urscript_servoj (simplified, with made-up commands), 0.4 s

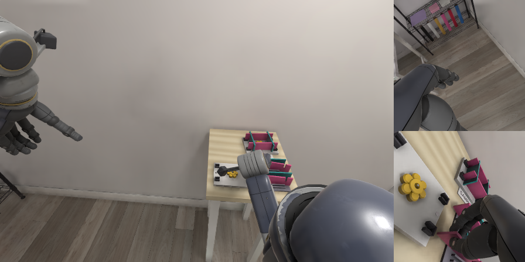R joints 93 16 -64 115 -16 -87 4, 335 -501 45, -25 -35 -90, 75 -66 4, 3, tips 15 38 125, 24 56 126, 6 56 126, -10 40 66, -22 39 59. L joints 10 108 -71 70 -109 112 -72, 550 32 336, 3 -29 -96, -64 -74 20, 96, tips 15 12 123, 21 -106 124, 4 -106 125, -13 -107 122, -28 -104 102. Torso joints 554. Base. Camera 104 -50 608, 65 -45 -62, -57 -82 0
right: servoj([1.6249, 0.2711, -1.1255, 2.0135, -0.2879, -1.5239, 0.0686])
right: rq_move(247)
right: set_thumb([0.015, 0.038, 0.125])
right: set_index([0.024, 0.056, 0.126])
right: set_middle([0.006, 0.056, 0.126])
right: set_ring([-0.010, 0.040, 0.066])
right: set_little([-0.022, 0.039, 0.059])
left: servoj([0.1728, 1.8785, -1.2339, 1.2258, -1.8970, 1.9566, -1.2590])
left: rq_move(0)
left: set_thumb([0.015, 0.012, 0.123])
left: set_index([0.021, -0.106, 0.124])
left: set_middle([0.004, -0.106, 0.125])
left: set_ring([-0.013, -0.107, 0.122])
left: set_little([-0.028, -0.104, 0.102])
set_torso([0.554])
set_base([0.000, 0.000, 0.0000])

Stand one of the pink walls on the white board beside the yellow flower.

right: servoj([1.5234, 0.3289, -1.0334, 2.0388, -0.2572, -1.6058, 0.0671])
right: rq_move(255)
right: set_thumb([0.017, 0.057, 0.118])
right: set_index([0.022, 0.047, 0.122])
right: set_middle([0.005, 0.048, 0.122])
right: set_ring([-0.010, 0.040, 0.063])
right: set_little([-0.021, 0.039, 0.057])
left: servoj([0.1735, 1.8766, -1.2347, 1.2279, -1.8976, 1.9555, -1.2576])
set_torso([0.555])
